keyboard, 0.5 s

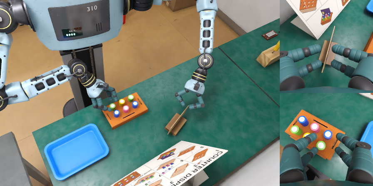R -59 878 492, 58 77 -28, -45 2 -89, 40, tips 19 -28 131, 19 28 131, -19 28 131, -19 -28 131. L 275 846 464, -29 67 -69, -92 0 39, 18, tips 18 17 109, 19 -17 109, -19 -17 109, -19 17 109. Base. Camera 974, 7 84 53, 100 -9 0

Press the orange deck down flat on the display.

R> a20 f6 s9 i2 e19 j3
